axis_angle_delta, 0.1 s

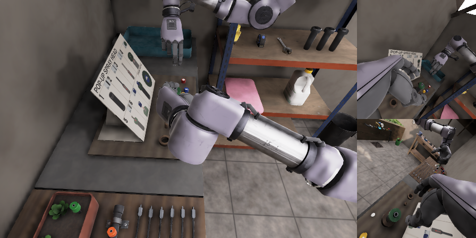R 524 -80 1144, 0 0 -100, -34 94 0, 61, tips 15 9 124, 24 85 125, 5 85 125, -11 40 66, -27 38 59. L 431 193 1204, -24 -88 -42, -97 26 0, 52, tips 15 -14 125, 23 -80 126, 5 -81 125, -11 -40 66, -27 -37 60. Base. Camera 359 624 1563, 13 -67 -73, -97 -24 4

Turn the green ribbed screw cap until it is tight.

right position: 0.0 0.0 -2.7; gripper: 6.1; thumb: -0.1 0.0 0.0; index: 0.0 0.0 0.0; middle: 0.0 0.1 0.0; ring: 0.0 0.0 0.0; little: 0.0 0.0 0.0
left position: 0.0 0.0 -2.6; rotation: -0.40 -0.91 -0.08 0.1; gripper: 5.2; thumb: 0.0 0.1 0.0; index: 0.0 0.0 0.0; middle: 0.0 0.0 0.0; ring: 0.0 0.0 0.0; little: 0.0 0.0 0.0
base: 0.0 0.0 0.0
